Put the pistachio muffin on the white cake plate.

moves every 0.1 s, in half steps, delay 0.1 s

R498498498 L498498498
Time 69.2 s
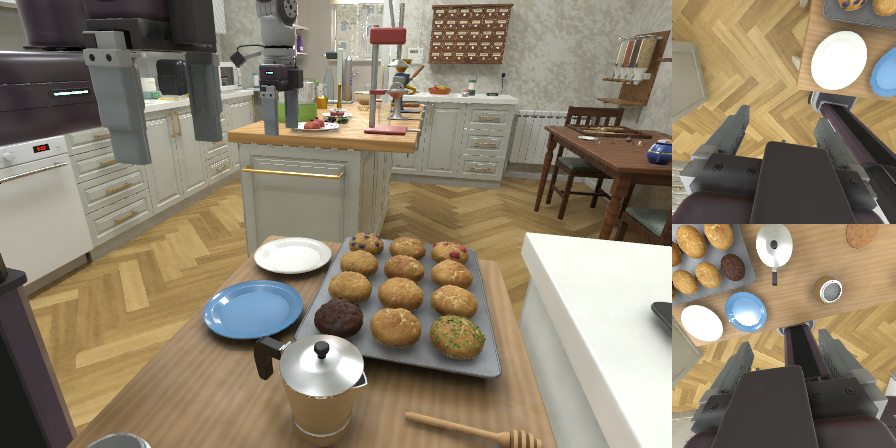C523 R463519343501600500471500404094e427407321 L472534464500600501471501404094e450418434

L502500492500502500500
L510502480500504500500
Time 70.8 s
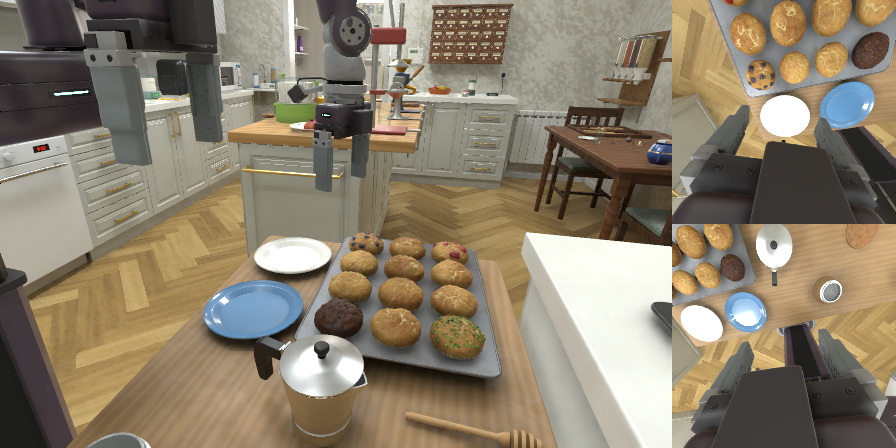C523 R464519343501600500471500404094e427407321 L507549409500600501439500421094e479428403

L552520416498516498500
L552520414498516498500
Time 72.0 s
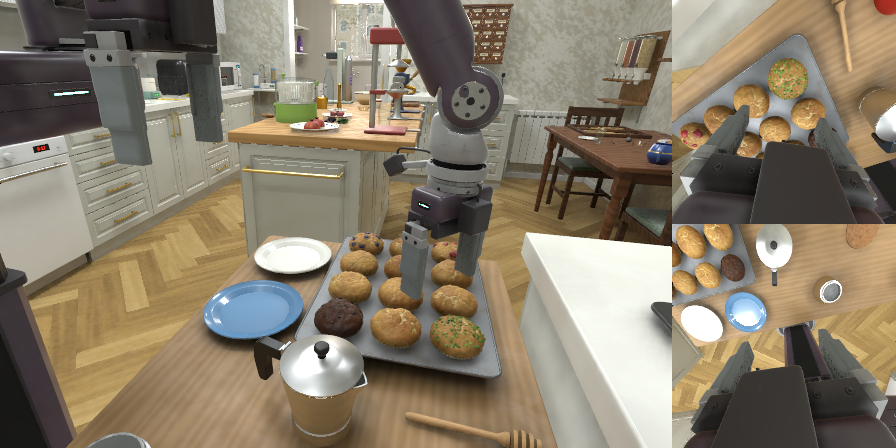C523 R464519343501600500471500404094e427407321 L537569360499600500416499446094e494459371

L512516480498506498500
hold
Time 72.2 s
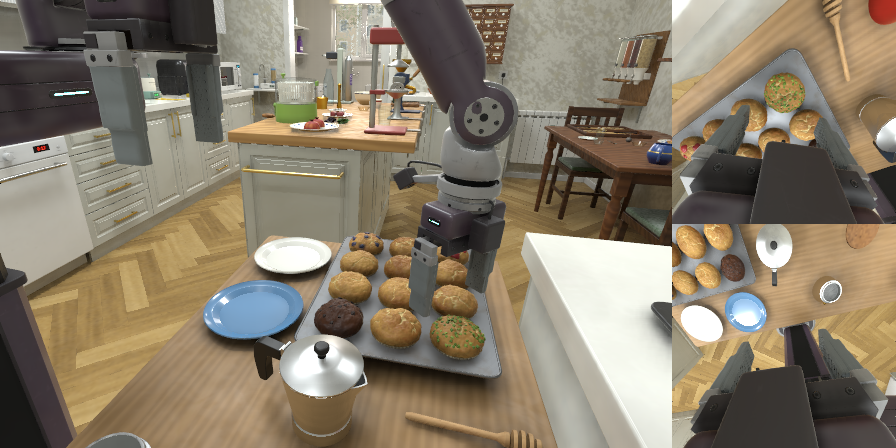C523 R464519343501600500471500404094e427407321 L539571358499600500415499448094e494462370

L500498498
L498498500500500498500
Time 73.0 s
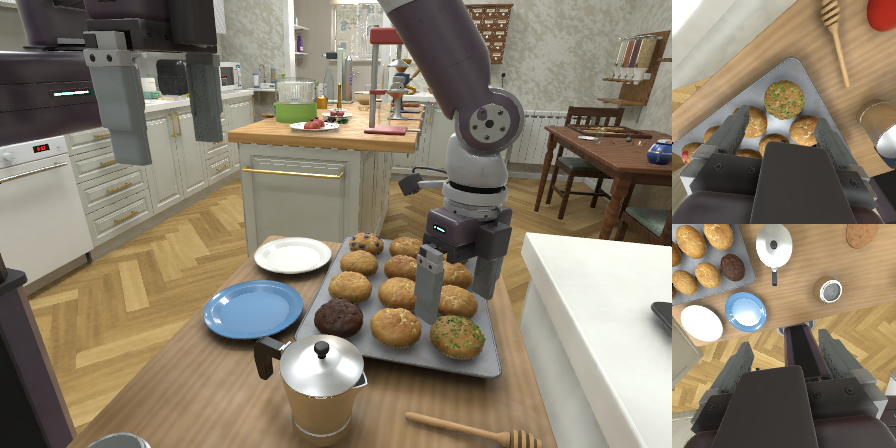C523 R463519343501600500471500404094e427407321 L541573356500600500415500448094e494465369

L508540488
L502540494
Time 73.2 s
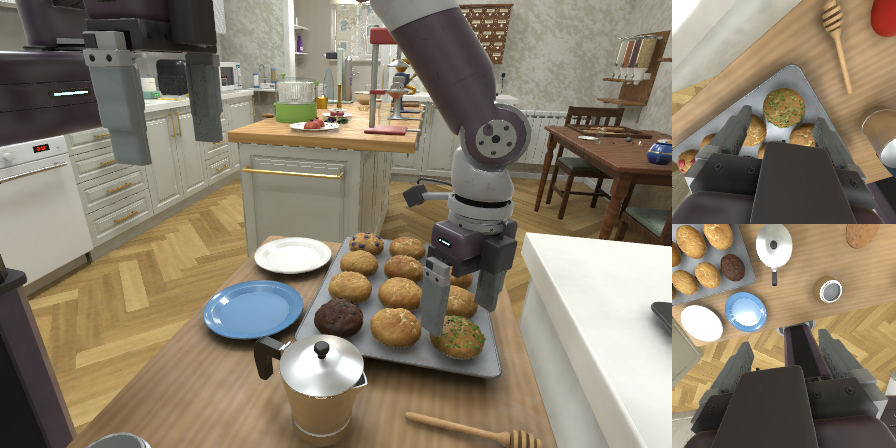C523 R464519343501600500471500404094e427407321 L542577354499600500415500448089e495471368

L500534498500500498500
L498524500
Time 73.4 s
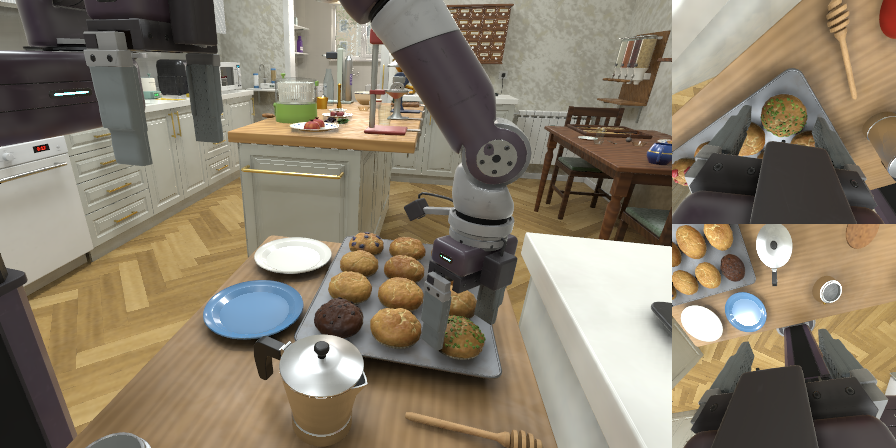C523 R464519343501600500471500404094e427407321 L542581354500600500415500448089e495475368

L498514500
hold
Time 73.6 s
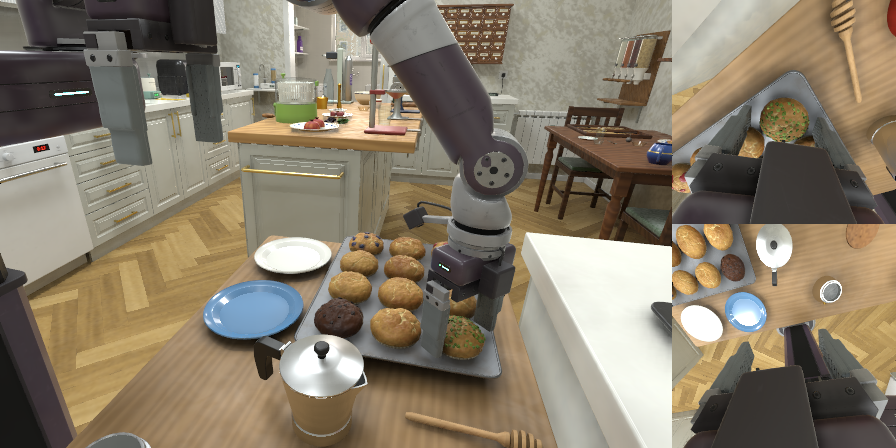C523 R463519343501600500471500404094e427407321 L542583354500600500415500448089e495477368

hold
L498498498500500500469
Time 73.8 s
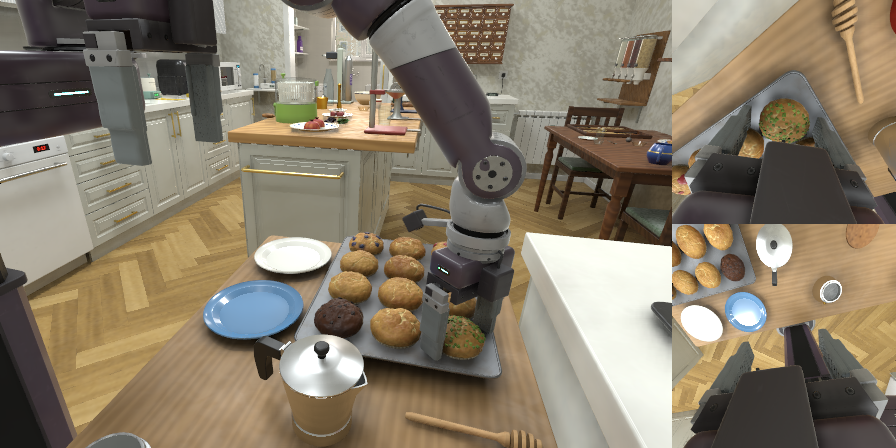C523 R463519343501600500471500404094e427407321 L542583354500600500415500448089e495477368

hold
hold
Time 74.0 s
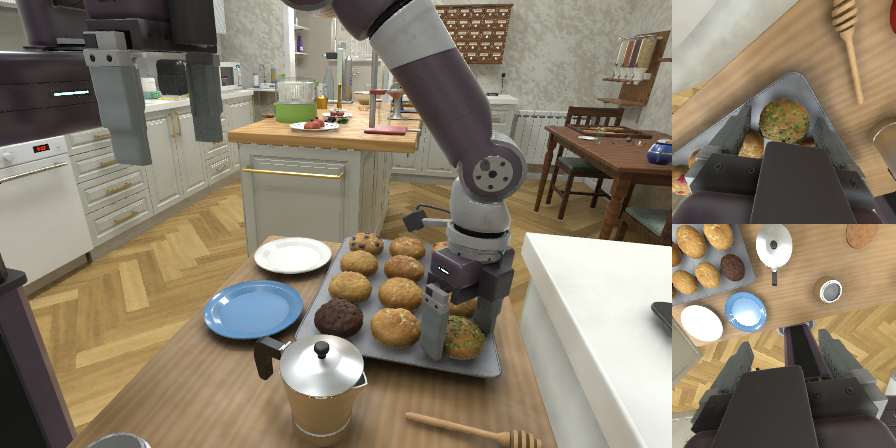C523 R463519343501600500471500404094e427407321 L542584354500600500415500448068e495477368

hold
hold
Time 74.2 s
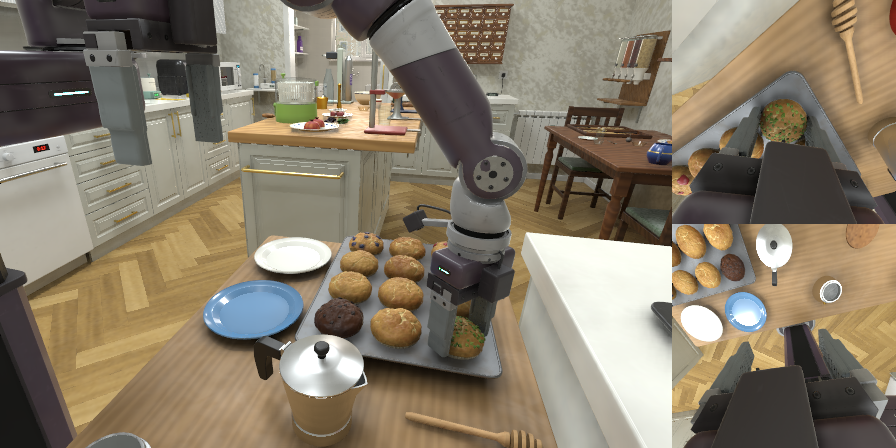C523 R463519343501600500471500404094e427407321 L542583354500600500415500448062e495477368

hold
hold
hold
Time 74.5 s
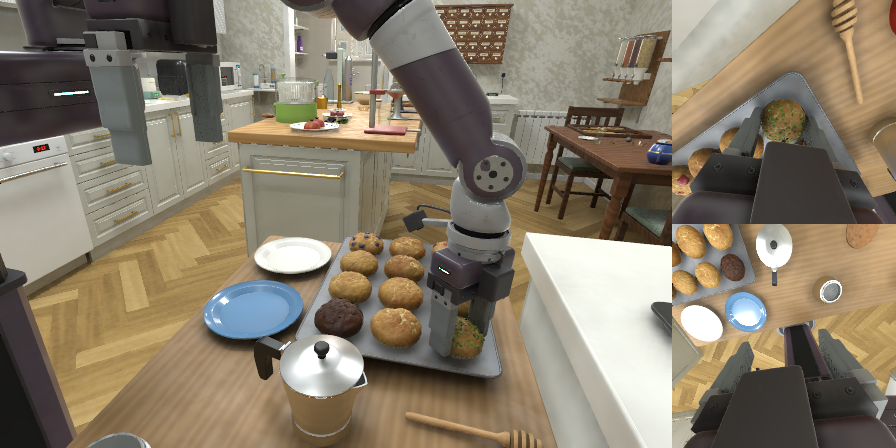C523 R463519343501600500471500404094e427407321 L542583354500600500415500448059e495477368

hold
L496498500
L496496500
hold
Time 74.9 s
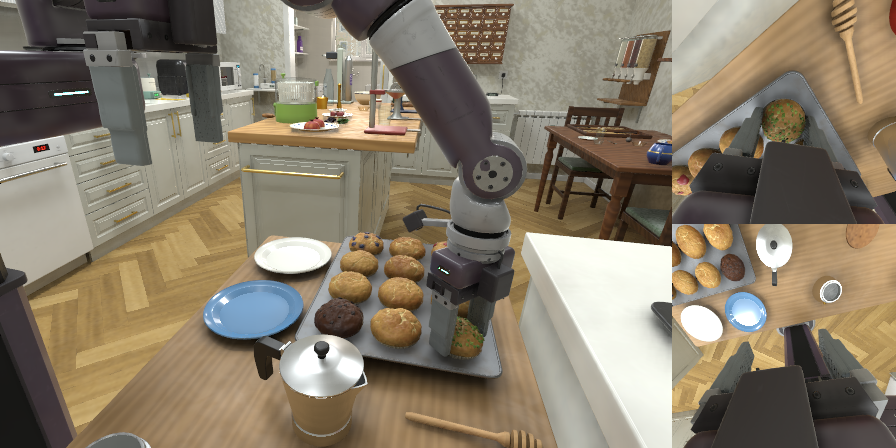C523 R463519343501600500471500404094e427407321 L542583354500600500415500448059e495477368

L496496498
hold
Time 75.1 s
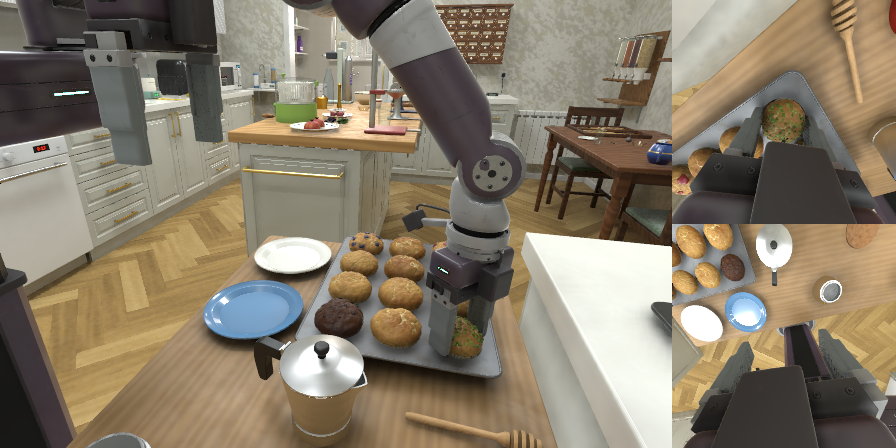C523 R464519343500600500471500404094e427407321 L542583354500600500415500448059e495477368

hold
L498484500
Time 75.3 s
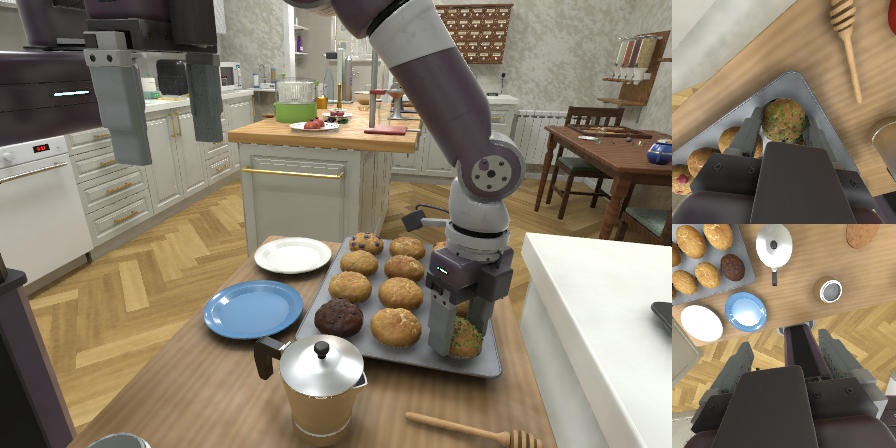C523 R463519343501600500471500404094e427407321 L542583354500600500415500448059e495477368

L498468500
L498446500
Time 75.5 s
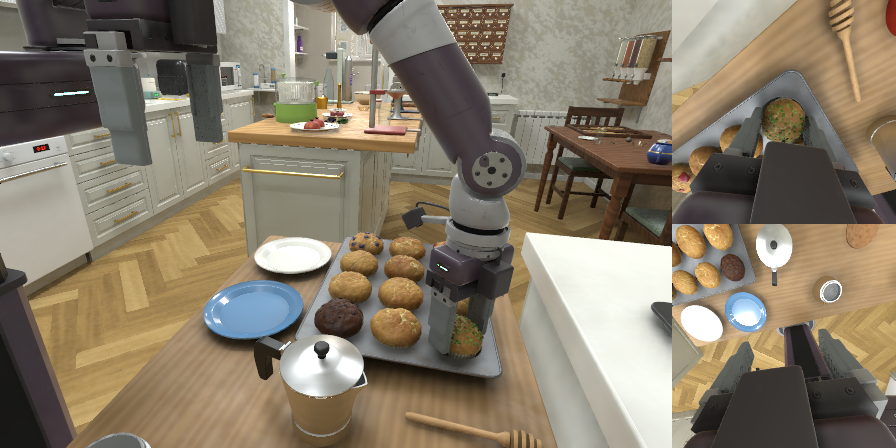C523 R464519343500600500471500404094e427407321 L542581354500600500415500448059e495474368

L496430500
L488424510
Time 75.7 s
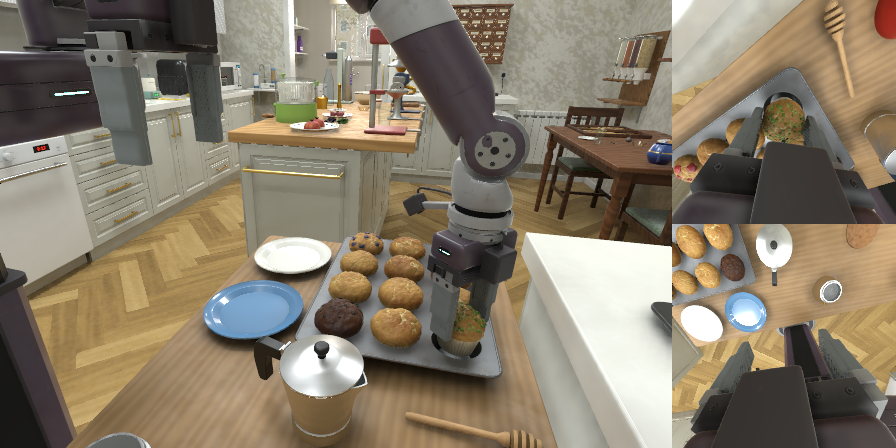C523 R464519343500600500471500404094e427407321 L542574354500600500415500448059e494467368

L476432524
L456452544
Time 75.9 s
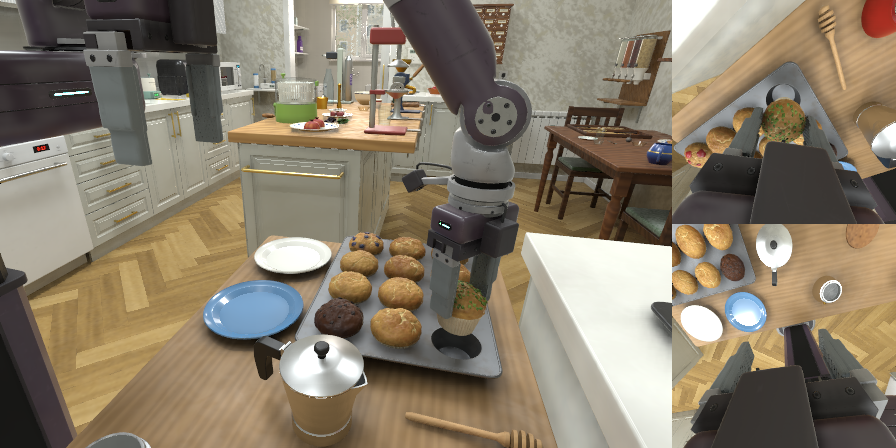C523 R463519343500600500471500404094e427407321 L540567356501600500415500448059e493458370

L440472564
L432486574
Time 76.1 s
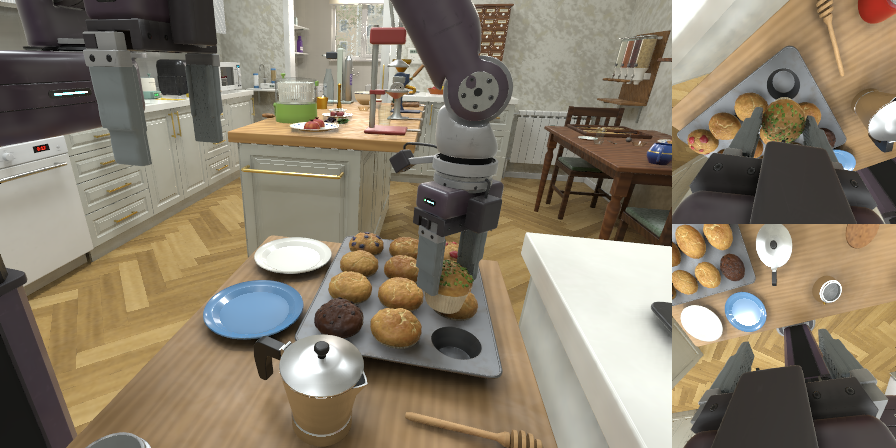C523 R463519343500600500471500404094e427407321 L534564363501600500415500448059e492451373

L432494576
L430498576
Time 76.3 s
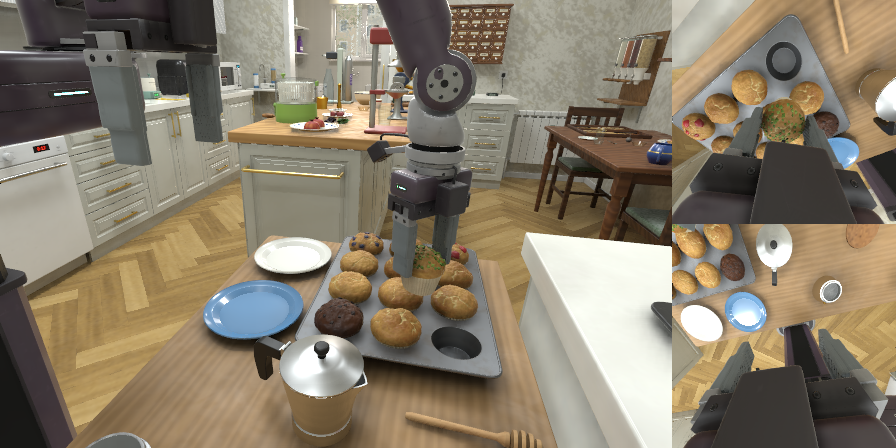C523 R463519343500600500471500404094e427407321 L527563371501600500415500448059e490447378

L428498576
L428498576
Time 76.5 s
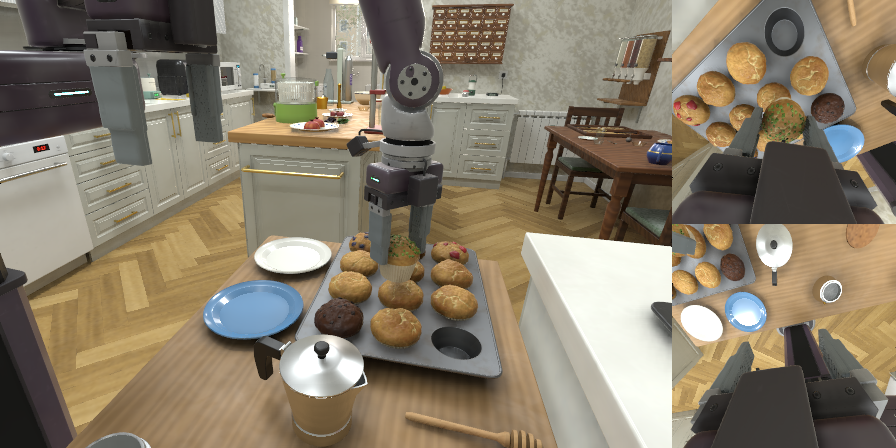C523 R464519343500600500471500404094e427407321 L520563379501600500415500448059e489443383

L428498578
L430498578
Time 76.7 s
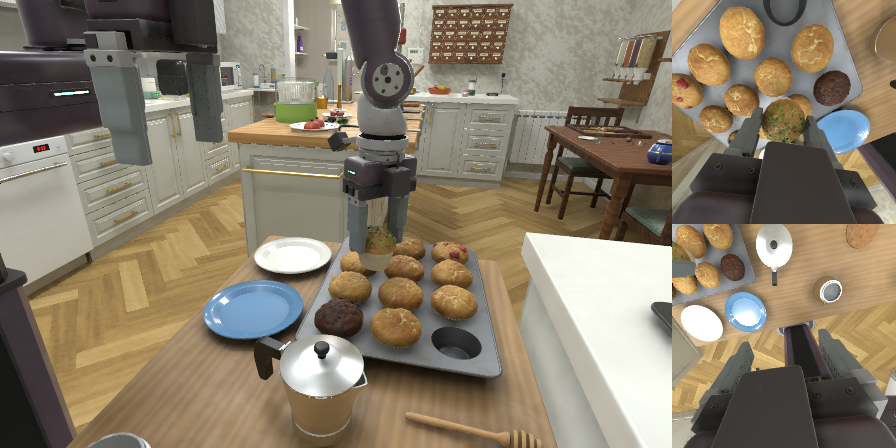C523 R464519343500600500471500404094e427407321 L513563387501600500415500448059e487441388

L430498576502500500500
L430498574
